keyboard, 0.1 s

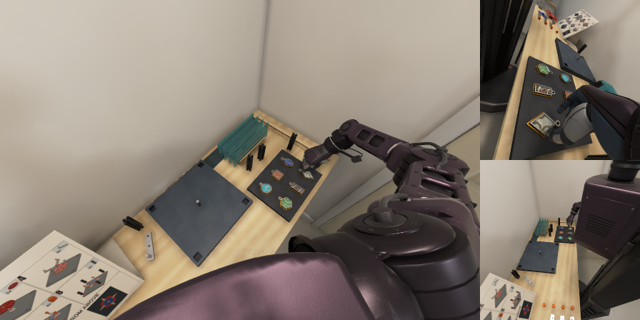R 272 641 360, 0 100 0, -96 0 -27, 18, tips 12 18 104, 13 61 105, 5 36 61, -8 35 53, -18 33 49. Base. Camera 1553, 0 85 53, 100 0 0

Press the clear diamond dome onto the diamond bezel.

> ring 0 0 1
